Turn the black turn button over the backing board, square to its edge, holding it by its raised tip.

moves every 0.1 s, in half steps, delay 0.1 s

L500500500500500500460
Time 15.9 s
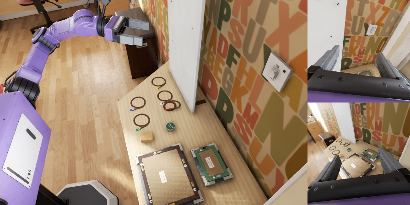C549 R486653282539520590592494462094e388650198 L482603417597514482482495402094e362632464

L508510494502500504460
L523528483503502512466
L544552466507502523500
L563576450509504533500
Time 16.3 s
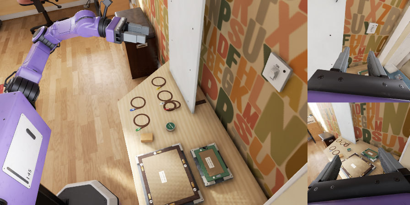C549 R486653282539520590592494462094e388650198 L484606416597517481482496402043e364631463

L575592443510504540500
L581600437510504540500
L581602437510504540500
L581602437511504537500
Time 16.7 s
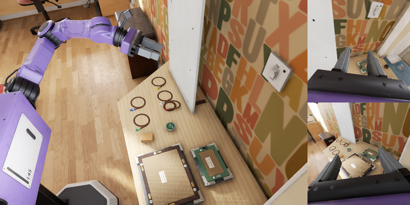C549 R486653282539520590592494462094e388650198 L496620407591538481480497402043e375623460

L580602435511504537500
L580602435510504535500
L580602435509504533500
L579602438507504530500
